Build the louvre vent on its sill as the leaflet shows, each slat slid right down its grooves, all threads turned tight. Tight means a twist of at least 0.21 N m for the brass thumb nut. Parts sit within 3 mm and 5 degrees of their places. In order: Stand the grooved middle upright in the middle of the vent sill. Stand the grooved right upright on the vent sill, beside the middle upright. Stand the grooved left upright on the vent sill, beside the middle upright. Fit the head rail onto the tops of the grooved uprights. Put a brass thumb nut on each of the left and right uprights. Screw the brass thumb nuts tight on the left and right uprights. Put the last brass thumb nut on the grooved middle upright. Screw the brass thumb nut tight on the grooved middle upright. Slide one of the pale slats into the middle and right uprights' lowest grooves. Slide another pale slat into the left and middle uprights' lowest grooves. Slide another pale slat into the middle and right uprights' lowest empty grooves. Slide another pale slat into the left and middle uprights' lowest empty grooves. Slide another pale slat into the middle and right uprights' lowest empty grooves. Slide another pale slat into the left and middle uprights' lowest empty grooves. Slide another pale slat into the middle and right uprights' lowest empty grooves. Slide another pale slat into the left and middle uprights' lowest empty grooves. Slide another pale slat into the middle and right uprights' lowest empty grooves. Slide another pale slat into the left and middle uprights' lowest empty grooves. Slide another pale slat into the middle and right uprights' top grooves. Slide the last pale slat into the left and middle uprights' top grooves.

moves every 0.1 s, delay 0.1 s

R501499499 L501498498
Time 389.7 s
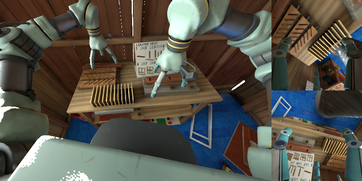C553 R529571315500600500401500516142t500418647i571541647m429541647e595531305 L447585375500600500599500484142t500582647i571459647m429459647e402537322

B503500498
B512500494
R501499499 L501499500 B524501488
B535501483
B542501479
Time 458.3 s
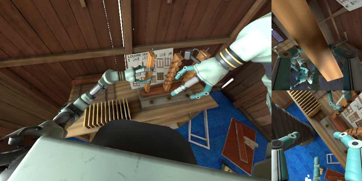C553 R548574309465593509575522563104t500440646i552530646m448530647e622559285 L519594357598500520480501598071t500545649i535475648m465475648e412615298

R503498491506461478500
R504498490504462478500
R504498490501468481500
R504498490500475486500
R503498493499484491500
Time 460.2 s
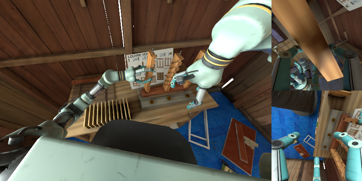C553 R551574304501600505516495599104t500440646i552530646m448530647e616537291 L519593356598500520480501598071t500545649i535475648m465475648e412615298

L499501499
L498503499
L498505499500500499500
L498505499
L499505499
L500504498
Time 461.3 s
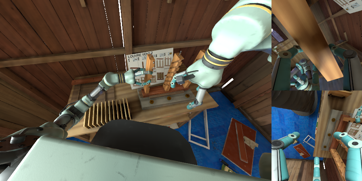C553 R551574304501600505516495599104t500440646i552530646m448530647e616537291 L518599357598499520480501598071t500545649i535475648m465475648e413617296

L500504498
L500504498
L500505498
L500505499
L500504499
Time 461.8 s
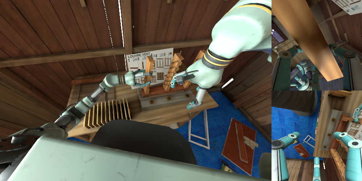C553 R551574304501600505516495599104t500440646i552530646m448530647e616537291 L518601357598499520480501598071t500545649i535475648m465475648e414618295

hold
hold
R500499499
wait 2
Lt500488498i497506499m504506499
Lt500501500i500501500m501500500
Lt500502500i502499500m499499500
Lt500502500i503499500m497499500
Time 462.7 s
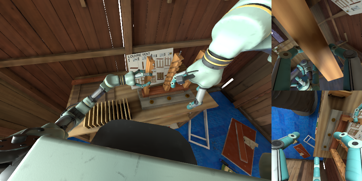C553 R551574304501600505516495599104t500440646i552530646m448530647e616537291 L518602357598499520480500598072t500546649i534475648m464474648e414619294

Lt500503500i505498500m496499500
Lt500505498i509497499m493498499
Lt500511498i514496499m487496499
Lt500511498i514496499m487496499
Lt500507499i509498499m492498499
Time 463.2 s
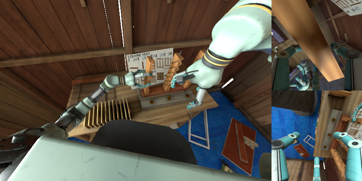C553 R551574304501600505516495599104t500440646i552530646m448530647e616537291 L518603357598499520480501598089t500554648i543471648m456472648e414619294

Lt500502499
L494498498
L483499495
L470499493i500501500
L461500492
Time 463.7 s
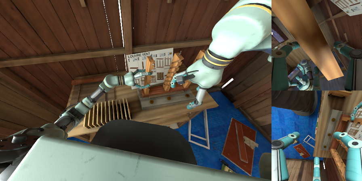C553 R551574304501600505516495599104t500440646i552530646m448530647e616537291 L516603356598499520480501598104t500560646i551469647m448470647e412619293

L454502491499500501500
L449505491498500504500
L455506492498500505500
L473503495
L491501498499501501500
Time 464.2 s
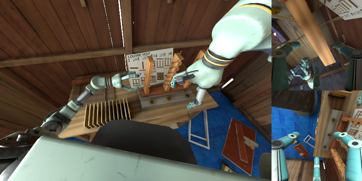C553 R551574304501600505516495599104t500440646i552530646m448530647e616537291 L496605353598504520480502598104t500560646i552470647m448470647e398615285

L500499499
hold
hold
hold
hold
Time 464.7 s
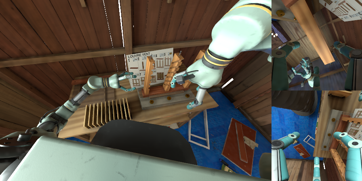C553 R551574304501600505516495599104t500440646i552530646m448530647e616537291 L494605352598505519480503598104t500560646i552470647m448470647e396614284

L500499499
hold
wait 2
L478503497498499505500t500496500i497502500m503502500
L457507495496499509500t500489500i491505500m509506500e469480489
L438510493493499514500t500492500i491505500m509506500e456469484
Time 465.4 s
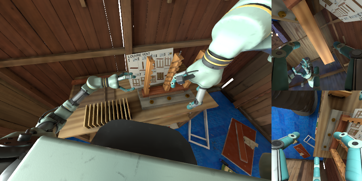C553 R551574304501600505516495599104t500440646i552530646m448530647e616537291 L490606352598508520480503598100t500558646i550471647m450471647e395614284

L437511491492499515500t500501500i499501500m501501500
L437512491490499517500t500502500i498501500m502501500
L438513491490498519500t500501500
L438513492489498520500t500497500
L438513492489497521500t500499500
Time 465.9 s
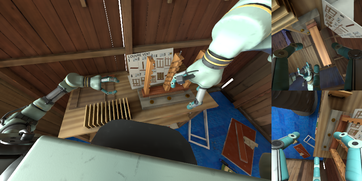C553 R551574304501600505516495599104t500440646i552530646m448530647e617537291 L462613349592534519476511596087t500554646i544475647m456475647e376597277

L439513492489497521500t500487499i484510497m517510497
L439513492489496522500t500497500i499500500m501500500
L439513492489496522500m497498500
L439513492489495523500
L439513492490495523500i504498500m496498500
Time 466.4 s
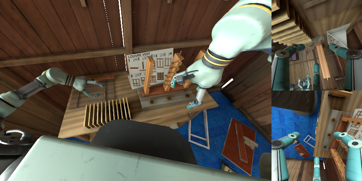C553 R551574304501600505516495599104t500440646i552530646m448530647e617537291 L434620346574565515465518592079t500549646i540476647m460476646e364576272

L439513491490494523500
L439513491491494523500
L439514491491493523500
L440514492492494522500
L440514492493494521500
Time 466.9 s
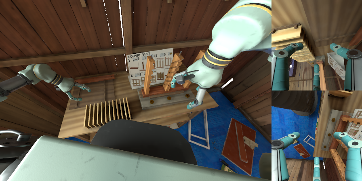C553 R552574304501600505516495599104t500440646i552530646m448530647e617537291 L405628342546588510450517585083t500549646i543475647m457475646e360563270

L440514492494494521500
L439514491494493520500
L439514491495493519500
L440514491495494518500
L442514492496495516500
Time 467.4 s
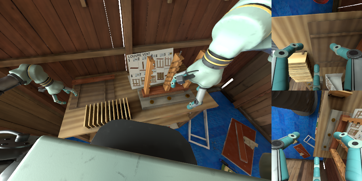C553 R552574304501600505516495599104t500440646i552530646m448530647e617537291 L377635339517598504438508578083t500549646i543475647m457475646e359560268

L446513492497496514500
L456510494498497510500
L468507494499498507500
L483503496
hold
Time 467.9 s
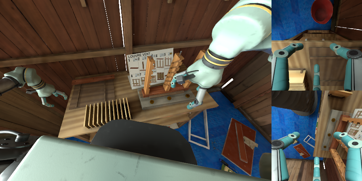C553 R552574304501600505516495599104t500440646i552530646m448530647e617537291 L357640336502600500433501575083t500549646i543475647m457475646e359561268

L499499498
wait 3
L501498499
L502498499
hold
L502498499
hold
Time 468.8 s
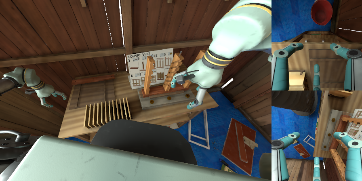C553 R552574304501600505516495599104t500440646i552530646m448530647e617537291 L355641336500600500433500574083t500549646i543475647m457475646e359561268

hold
B499501496
B497505486
B494510471
B490515456
B487519443
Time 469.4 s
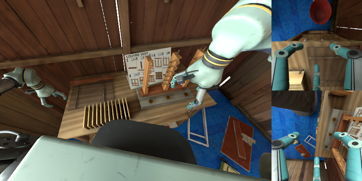C553 R551574304501600504516495599104t500440646i552530646m448530647e616537291 L355641336500600500433500574083t500549646i543475647m457475646e359561268

B485523433
B484525426
B484527422
B484527422
B485525426
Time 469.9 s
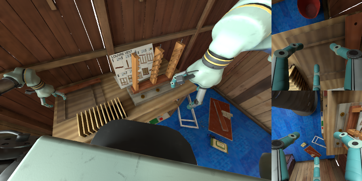C553 R551574304501600505516495599104t500440646i552530646m448530647e617537292 L355641336500600500433500574083t500549646i543475647m457475646e359561269

B486522434
B488519445
B491514458
B494509473
hold
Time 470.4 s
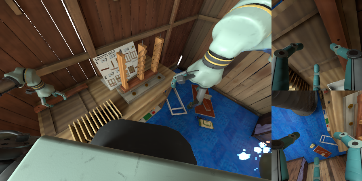C553 R552574304501600505516495599104t500440646i552530646m448530647e618537291 L356641336500600500433500574083t500549646i543475647m457475646e360561269

hold
hold
hold
hold
hold
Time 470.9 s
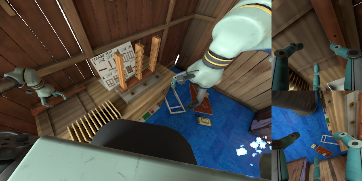C553 R552574304501600505516495599104t500440646i552530646m448530647e617537291 L355641336500600500433500574083t500549646i543475647m457475646e359561268

hold
hold
hold
L500498500
L493498508
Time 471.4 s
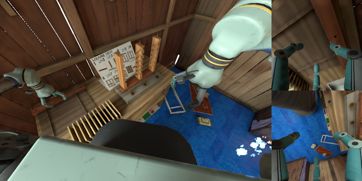C553 R552574304501600505516495599104t500440646i552530646m448530647e617537291 L355641336500600500433500574083t500549646i543475647m457475646e359561268

L484498518
L475499530
L472502535
L479509528
L490514515
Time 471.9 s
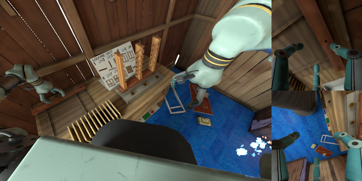C553 R552574304501600505516495599104t500440646i552530646m448530647e617537291 L347641345501600500433500574083t500549646i543475647m457475646e364569278

L497512504
hold
hold
L501499498
hold
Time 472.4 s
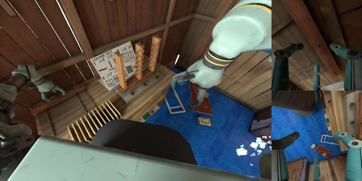C553 R552574304501600505516495599104t500440646i552530646m448530647e617537291 L344646349500600500433500574083t500549646i543475647m457475646e368573284

L501500499
L502507499500501500500
L501514498500501501500
L501519498
L500517498
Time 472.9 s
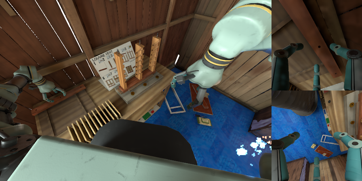C553 R552574304501600505516495599104t500440646i552530646m448530647e617537291 L344648349500600500434500575083t500549646i543475647m457475646e369575284

L501516498
L501514498
L501512498
L502510499
L502506499
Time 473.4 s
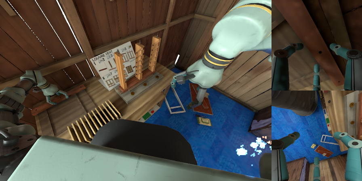C553 R552574304501600505516495599104t500440646i552530646m448530647e617537291 L344656349500600500434500575083t500549646i543475647m457475646e371579286

hold
hold
hold
Lt500481500i487508500m512507500
Lt500489504m512507501
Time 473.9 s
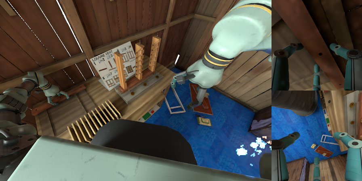C553 R552574304501600505516495599104t500440646i552530646m448530647e617537291 L344658349499600500434500575082t500549647i543475647m458475646e372580286

Lt500481499i487507500m512507500
Lt500480498i488509499m511508500
Lt500476496i489511499m511510499
Lt500478496i491513498m509511499
Li493513498m506512498
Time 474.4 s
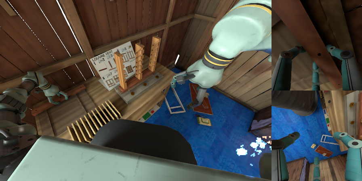C553 R552574304501600505516495599104t500440646i552530646m448530647e617537291 L344658349499600500434499575060t500538650i531477648m469478649e372580286

Lt500480495m505512498
Li495513498m504512498
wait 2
L501489498
L502479498
L508466496500502500500
L518460493500503500500
L531455488500507500500
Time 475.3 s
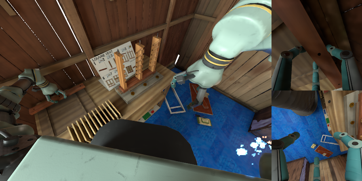C553 R552574304501600505516495599104t500440646i552530646m448530647e617537291 L346651349499600500435500576060t500538650i531478649m469478649e370577284

L542454484500509500500
L549454483500513499500
L551456483500514499500
L553457485500516499500
L554458488500517499500
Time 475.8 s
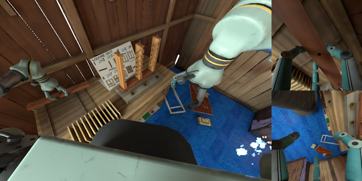C553 R552574304501600505516495599104t500440646i552530646m448530647e617537291 L364632343499600500448500586060t500538650i531478649m469478649e361564273

L555459491500518499500
L556460494500518499500
L558462496500519499500
L559463498500520500500
L559465500500520500500
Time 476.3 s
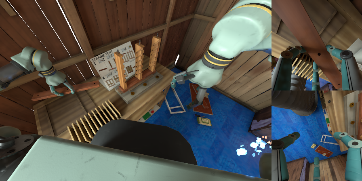C553 R552574304501600505516495599104t500440646i552530646m448530647e617537291 L389616340500600500474500597060t500538650i531478649m469478649e361560274

L559466502500519500500
L560466502500519499500
L560466502500519499500e524497543
L560466502500518500500e525487543
L559466502500517500500e528479544
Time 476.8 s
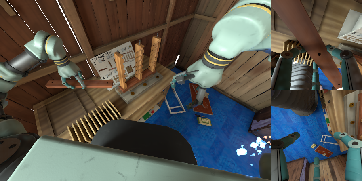C553 R552574304501600505516495599104t500440646i552530646m448530647e617537291 L413603341500600500501500600060t500538650i531478649m469478649e368562289

L559466502500516500500e530473543
L559467502500515500500e533472542
Re500500500 L560466502500514500500e538472541
L560466502500512500500e541473539
L560466502500508499500e545474537
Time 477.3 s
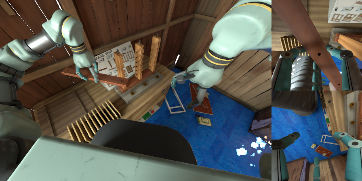C553 R551574304501600505516495599104t500440646i552530646m448530647e617537291 L441587343499600500527500596060t500538650i531478649m469478649e382551308

L559467501500504499500
L559466501e551472531
L559466502501501500500e552470527
L559466502e555471524
L559467502
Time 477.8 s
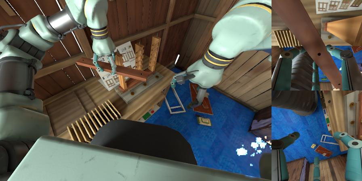C553 R551574304501600505516495599104t500440646i552530646m448530647e616536291 L465575344500600500533500595060t500538650i531478649m469478649e403538322

L559467501
L559467502
L559467503
L559468504
L559471507
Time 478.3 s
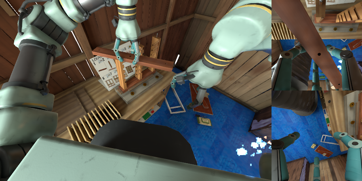C553 R551574304501600505516495599104t500440646i552530646m448530647e616537291 L494559346499600500533500594060t500538650i531478649m469478649e428526329

L558476512
L554485521
L547494529
L535501529
L523504524
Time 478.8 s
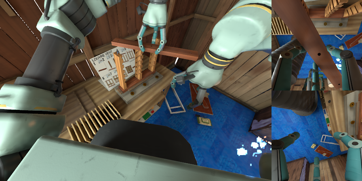C553 R551574304501600505516495599104t500440646i552530646m448530647e616537291 L518552355499600500533501594060t500538650i531478649m469478649e455516328

L510503513
L502500505
hold
hold
hold
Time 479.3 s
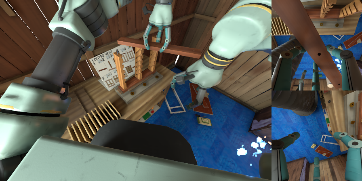C553 R551574303501600505516495599104t500440646i552530646m448530647e616536291 L523553360499600500533500594060t500538650i531478649m469478649e465516326

hold
hold
L497499499
L496499498
hold
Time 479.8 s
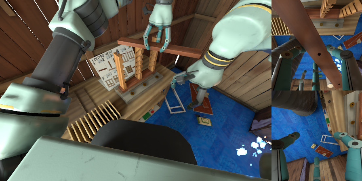C553 R551574304501600505516495599104t500440646i552530646m448530647e616537291 L523554360499600501533500594060t500538650i531478649m469478649e465516326

hold
hold
hold
B500499501
B501495505
B504488512
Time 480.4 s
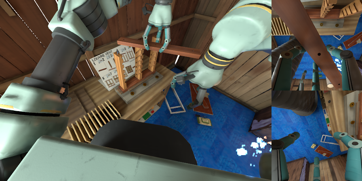C553 R551574304501600505516495599104t500440646i552530646m448530647e616537291 L523554360500600501533500594060t500538650i531478649m469478649e464516326

B506481520
B508474527
B510468534
B512462540
B514457546
